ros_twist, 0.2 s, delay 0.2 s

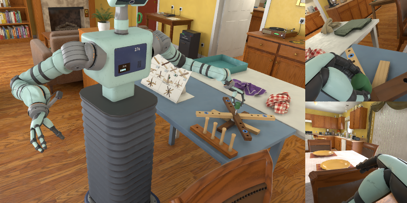R 272 -472 1112, 71 23 -66, 52 -81 28, 81, tips 13 -10 103, 18 89 104, 3 90 105. L 360 596 931, 33 -28 -90, -63 -78 1, 25, tips 13 -17 105, 21 -54 105, 5 -55 106. Base. Camera 932 -690 1606, -63 62 -47, 68 73 5

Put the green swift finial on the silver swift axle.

right_twist: {linear: {x: 0.000, y: 0.000, z: 0.000}, angular: {x: 0.00, y: 0.00, z: 0.00}}
right_gripper: {position: 0.081}
right_thumb: {thumb_x: 0.000, thumb_y: 0.000, thumb_z: 0.000}
right_index: {index_x: 0.000, index_y: 0.000, index_z: 0.000}
right_middle: {middle_x: 0.000, middle_y: 0.000, middle_z: 0.000}
left_twist: {linear: {x: -0.001, y: 0.010, z: -0.046}, angular: {x: 0.10, y: 0.06, z: 0.05}}
left_gripper: {position: 0.010}
left_thumb: {thumb_x: 0.000, thumb_y: 0.000, thumb_z: 0.000}
left_index: {index_x: 0.000, index_y: 0.000, index_z: 0.000}
left_middle: {middle_x: 0.000, middle_y: 0.000, middle_z: 0.000}
cmd_vel: {linear: {x: 0.000, y: 0.000}, angular: {z: 0.00}}
